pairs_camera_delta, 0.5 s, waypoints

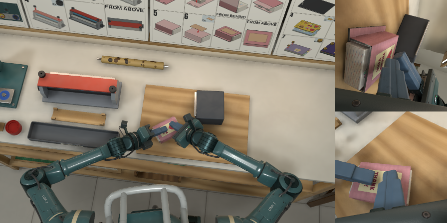R 22 52 1500, -57 -28 77, 67 -70 25, 0. L -15 71 1497, 82 -29 50, 33 -48 -81, 0. Base. Camera 1496, 0 -34 -94

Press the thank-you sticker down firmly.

R: position x=-10 y=+9 z=+6 rotation rx=-0.1 ry=+0.0 rz=+0.0 | L: position x=-11 y=+9 z=+6 rotation rx=-0.1 ry=+0.0 rz=+0.0 grip=+1 | base forward=+0 left=+0 turn_left=+0.0
